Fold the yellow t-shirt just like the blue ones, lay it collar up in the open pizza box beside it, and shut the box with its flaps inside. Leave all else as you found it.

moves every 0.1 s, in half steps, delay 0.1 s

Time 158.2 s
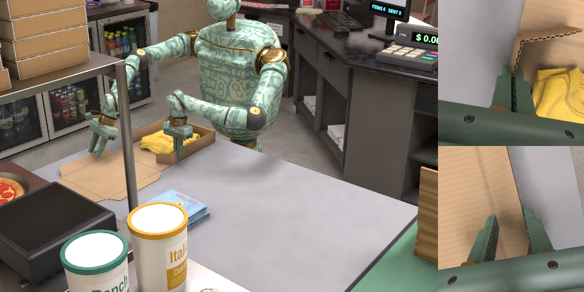C525 R376735724462588472425488565032e413662806 L457734717496600494424501565003e530692707

R516490490491500488500
R517496492493498487500
R517504492493498489500
R515510493494500491500
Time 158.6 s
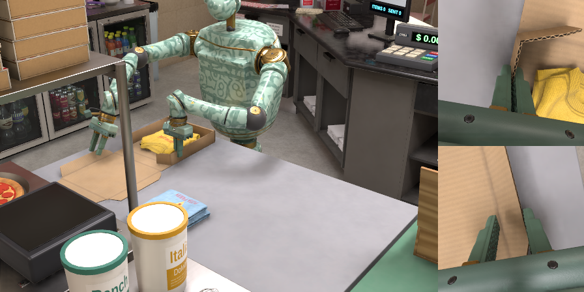C525 R377734723467589467424496565032e411662808 L457734717496600494424501564003e530692707

R515512495
R515514495
R517514494
R517514492
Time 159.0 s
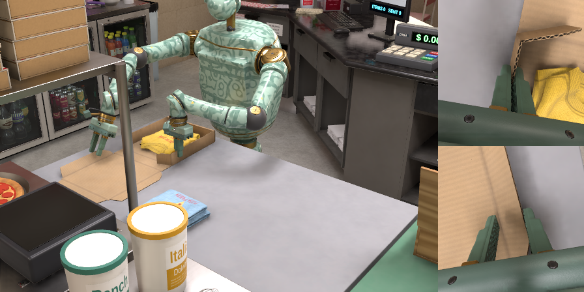C525 R377735723468588466425498566033e411663808 L458734718496600494423501564003e530692707

hold
hold
R519510494
hold
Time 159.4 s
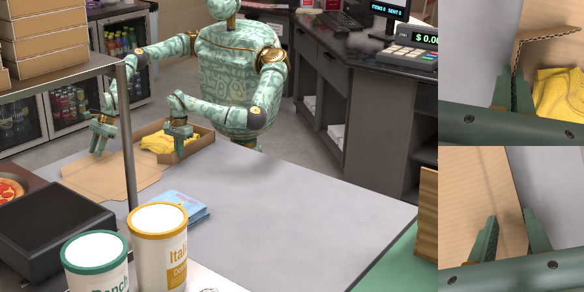C525 R377735722468588466425497566033e411663808 L458734718496600494423501564003e530692707

hold
R519508492498498492496
hold
hold
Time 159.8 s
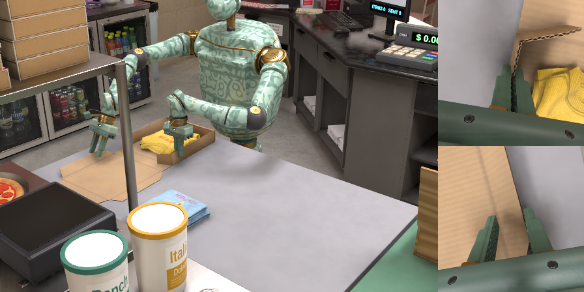C525 R377735722468588466424498565031e411664808 L458734717496600494423501564003e530692707

R517508494
hold
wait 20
R508504500
R499498506496500493500
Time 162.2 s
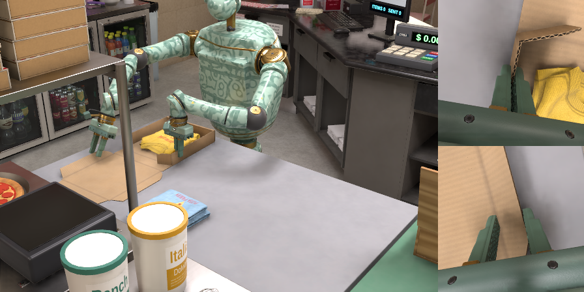C525 R377736723469589466424498565030e411664808 L458734717496600494423501564003e530692707

R499496504496500493503
R502494500
R506492499499500496500
R507490496497500497500
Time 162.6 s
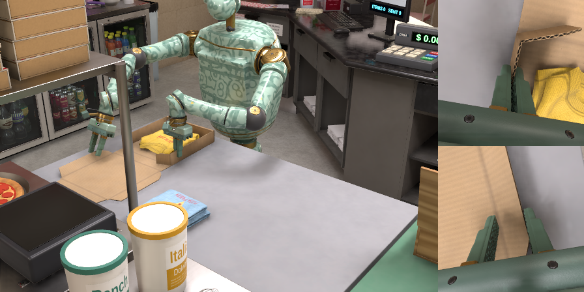C525 R377735723471589465424501565034e410663809 L457734717496600494424500564003e530692707

R509490496497500495500
R511490493497500495500
R511490493497500495500
R513490493
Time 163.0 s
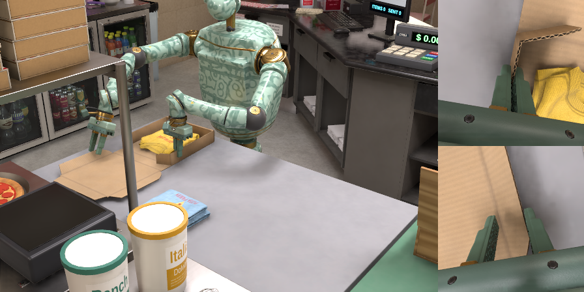C525 R377733722473589463424504565034e409663810 L457734717496600494423501564003e530692707

R513490493497500497500
R512492491495500495500
R513494493 L497498503500502502507
R515494493497500495500
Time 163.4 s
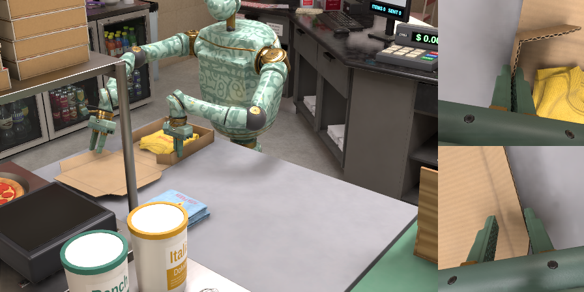C525 R378731721475589461424507565035e409662810 L457734717496600494423501564003e530692707

R515494493
R515496493497498495500
hold
R512498497499500496500
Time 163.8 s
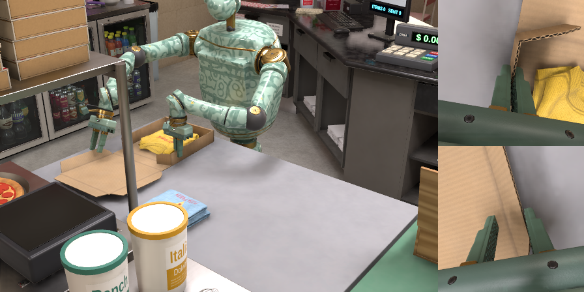C525 R379731721476588460424509565035e409662811 L457734717496600494423501564004e530692707

hold
hold
hold
R511502495
hold
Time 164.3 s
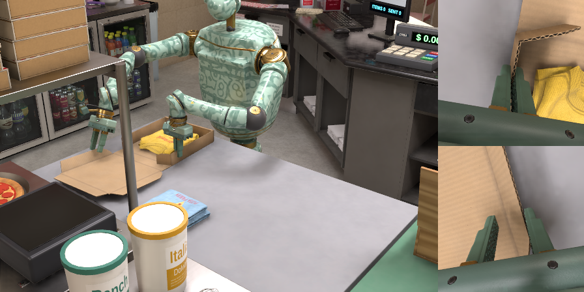C525 R379730720476588460424509565035e409662810 L457734717496600494423501564004e530692707

R515500495
R517500492
R517500492
R517500492
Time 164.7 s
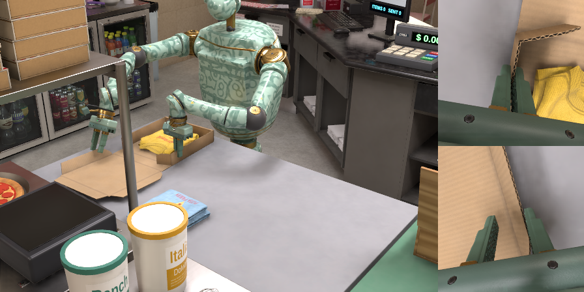C525 R380730720476588460424509565035e409662810 L457734717496600494423501564004e530692707

R517500492
hold
R511502495
hold
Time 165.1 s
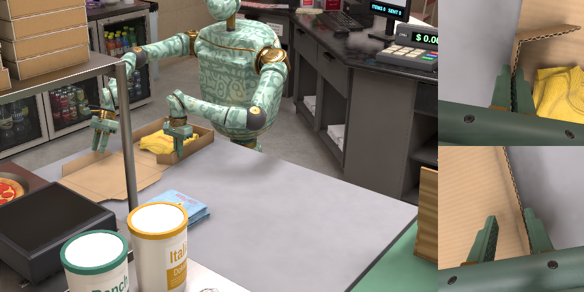C525 R381730719476589460424509565034e410662809 L457734717496600494423501564004e530692707

hold
R510500498
hold
hold
